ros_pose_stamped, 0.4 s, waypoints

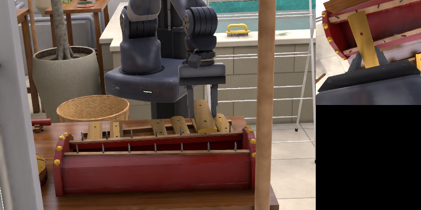R 488 421 136, 14 7 -99, 49 -87 1, 44. Base. Camera 1581 895 585, -83 -45 -34, -47 88 -5
pose: {position: {x: 0.4877, y: 0.4206, z: 0.1360}, orientation: {x: -0.964, y: -0.252, z: -0.077, w: 0.016}}
gripper: {position: 0.0438}
base: {forward: 0.0000, left: 0.0000, turn_left: 0.000}

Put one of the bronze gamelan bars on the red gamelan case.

pose: {position: {x: 0.5101, y: 0.4882, z: 0.1369}, orientation: {x: -0.967, y: -0.242, z: -0.079, w: 0.020}}
gripper: {position: 0.0239}
